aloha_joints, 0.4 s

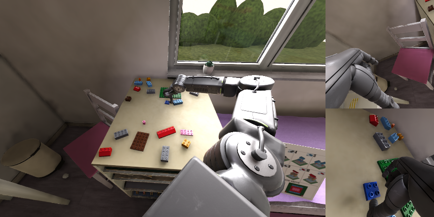R joints 98 85 -111 101 63 -46 43, 504 -479 835, 1 0 -100, 97 -25 1, 33, tips 12 8 92, 12 71 93, 5 37 62, -8 34 55, -18 33 50. L joints 135 60 -107 102 104 -72 19, 510 249 1121, 0 0 -100, -92 39 0, 61, tips 13 11 103, 13 -89 104, 5 -36 63, -8 -34 56, -18 -33 50. Torso joints 622. Base. Head -44 43. Camera 113 -58 1297, 53 -51 -68, -69 -72 0
[2.355, 1.054, -1.874, 1.777, 1.813, -1.253, 0.335, 0.75, 0.013, 0.011, 0.103, 0.013, -0.089, 0.104, 0.005, -0.036, 0.063, -0.008, -0.034, 0.056, -0.018, -0.033, 0.050, 1.713, 1.492, -1.943, 1.760, 1.099, -0.798, 0.742, 0.41, 0.012, 0.008, 0.092, 0.012, 0.071, 0.093, 0.005, 0.037, 0.062, -0.008, 0.034, 0.055, -0.018, 0.033, 0.050, 0.622, 0.000, 0.000, 0.000, -0.764, 0.751]

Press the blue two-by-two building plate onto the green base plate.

[2.355, 1.054, -1.874, 1.777, 1.813, -1.253, 0.335, 0.75, 0.013, 0.010, 0.103, 0.014, -0.089, 0.104, 0.005, -0.037, 0.063, -0.009, -0.034, 0.056, -0.018, -0.033, 0.051, 1.698, 1.486, -1.951, 1.755, 1.088, -0.778, 0.754, 0.32, 0.013, 0.013, 0.090, 0.013, 0.066, 0.091, 0.005, 0.036, 0.062, -0.008, 0.034, 0.056, -0.017, 0.033, 0.050, 0.621, 0.000, 0.000, 0.000, -0.764, 0.751]
